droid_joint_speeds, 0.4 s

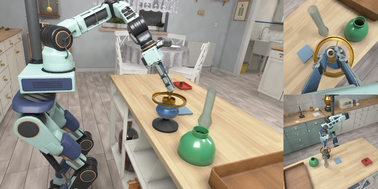R joints -36 65 -91 127 103 61 108, 494 -260 201, 50 -29 -82, -49 -87 0, 23. Torso joints 313. Base. Camera 116 -972 475, 31 87 -38, 95 -30 9

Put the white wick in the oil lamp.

[0.02, 0.02, 0.06, 0.01, 0.06, -0.02, -0.03, 0.90, 0.000, 0.000, 0.000, 0.000]
